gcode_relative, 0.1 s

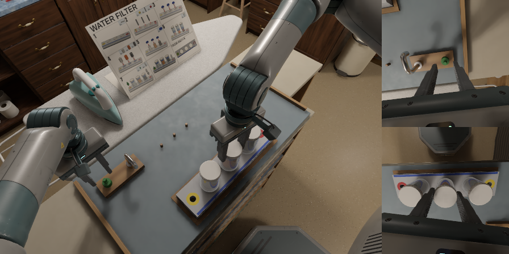R 461 -4 133, 0 -1 -100, 18 98 -1, 58. L 687 305 101, 0 0 -100, 0 100 0, 43. Base. Camera 304 285 738, 41 -37 -83, -70 -71 -3

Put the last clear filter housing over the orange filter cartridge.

T1 G91 G1 X0.0 Y-0.3 Z-0.2 A-0.1 B-0.2 C-12.0 S53.6
